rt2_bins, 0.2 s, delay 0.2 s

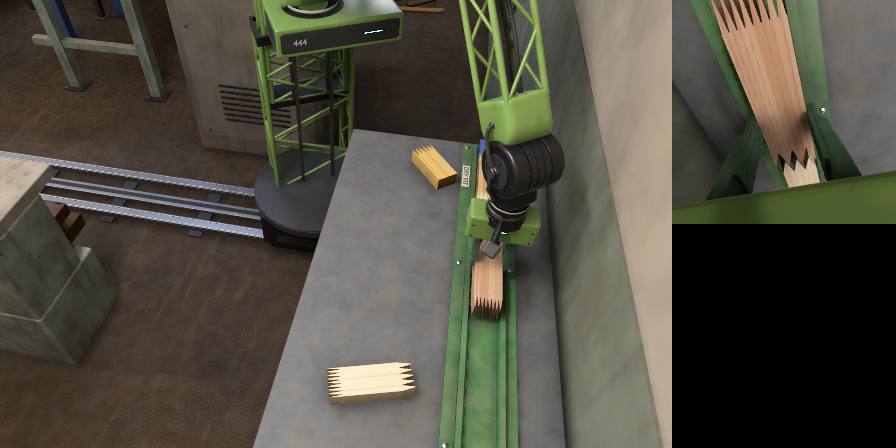R 944 106 46, 0 0 -100, -47 -88 0, 47. Base. Camera 1419 -310 793, -64 17 -74, 27 96 -1

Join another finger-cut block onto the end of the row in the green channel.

0 123 131 122 128 128 128 174 128 128 128
